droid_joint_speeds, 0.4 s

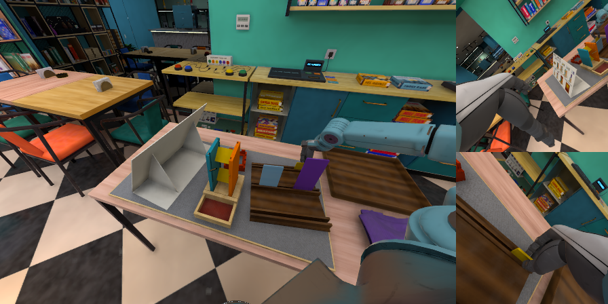R joints 74 91 -86 99 65 -52 56, 418 -559 822, -18 13 -98, 79 -58 -22, 8, tips 15 36 125, 21 58 126, 4 58 126. L joints 135 36 -58 18 89 -112 -47, 540 412 1304, 4 -10 -99, -70 71 -10, 96, tips 15 12 123, 21 -106 124, 4 -106 125. Torso joints 253. Base. Head -28 42. Camera 164 -39 1314, 66 -35 -67, -47 -88 0

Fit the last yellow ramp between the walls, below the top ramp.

[0.00, 0.00, 0.00, 0.00, -0.01, 0.00, 0.01, 1.00, 0.000, 0.003, 0.001, 0.001, -0.008, -0.002, 0.000, -0.005, -0.003, 0.00, 0.00, 0.00, -0.01, 0.00, 0.00, 0.00, 0.00, 0.000, 0.000, 0.000, 0.000, 0.000, 0.000, 0.000, 0.000, 0.000, 0.000, 0.000, 0.000, 0.000, 0.00, 0.00]
